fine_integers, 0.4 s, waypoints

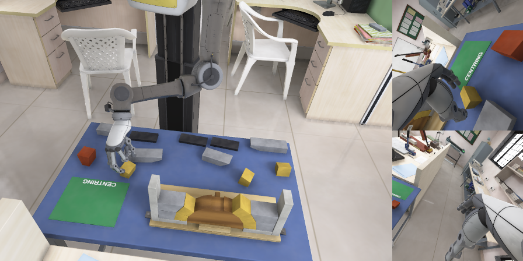R 488 -377 495, 0 0 -100, 100 0 0, 104, tips 9 -10 133, 25 112 135, 7 113 135, -11 113 131. L 612 145 61, -1 35 -94, -100 -3 0, 62, tips 12 -12 134, 26 -89 135, 7 -89 136, -11 -43 71. Base. Camera 1141 606 799, -70 -27 -66, -39 92 4
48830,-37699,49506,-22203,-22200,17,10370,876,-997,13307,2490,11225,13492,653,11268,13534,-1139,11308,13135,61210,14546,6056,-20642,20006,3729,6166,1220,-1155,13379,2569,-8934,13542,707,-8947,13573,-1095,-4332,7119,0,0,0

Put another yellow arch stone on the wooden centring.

48831,-37706,49505,-22201,-22199,34,10370,877,-993,13308,2491,11222,13493,654,11266,13535,-1140,11305,13136,61181,14470,2660,-20573,20106,3588,2973,1428,-2619,13382,2570,-7777,13547,706,-7876,13496,-1099,-4355,7122,7,3,2
